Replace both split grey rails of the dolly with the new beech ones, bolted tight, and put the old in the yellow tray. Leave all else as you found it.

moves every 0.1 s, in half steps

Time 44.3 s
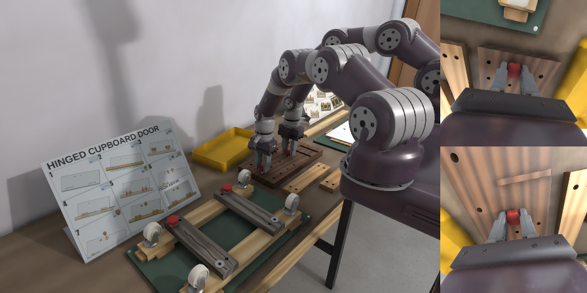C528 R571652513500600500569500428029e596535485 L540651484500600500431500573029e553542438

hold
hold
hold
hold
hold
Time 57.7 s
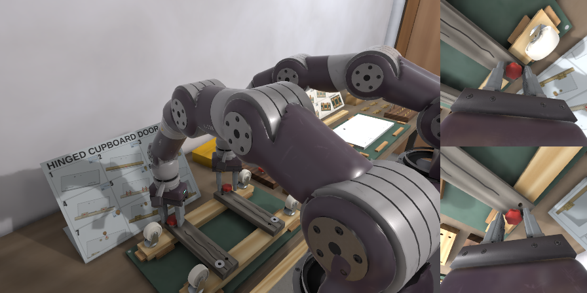C528 R504646445500600500401500512041e545542414 L464645408500600500409500541041e493542364

R502498499500616500500 L502498499500618500500
R502498499500616500500 L502498499500616500500
R502498499500616500500 L503498497501616502500
R502498499500616500500 L503498497501616502500
R502498499500592500500 L502498499500590500500
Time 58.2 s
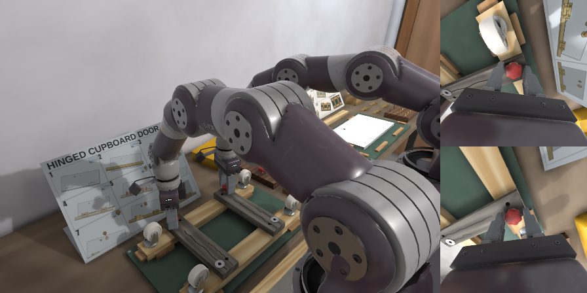C528 R504646445500600500465500594041e545542414 L464645408500600500495500600041e493542364

R502498499501542502500 L500498497500542500500
R502498499501510502460 L500498497500510500460
hold
hold
hold
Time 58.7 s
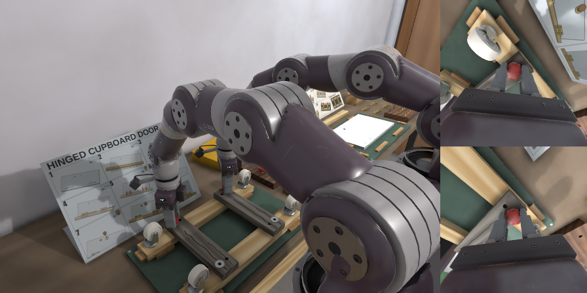C528 R504646445500600500484500599029e545541413 L464645408500600500514500599029e493542364

R502496499500474500500 L502498499500474500500
R502496499500428500500 L502498499500428500500
R502496499500394500500 L502496499501396502500
R502496499500384500500 L502496499500386500500
R503496497502384499500 L502496499500382500500
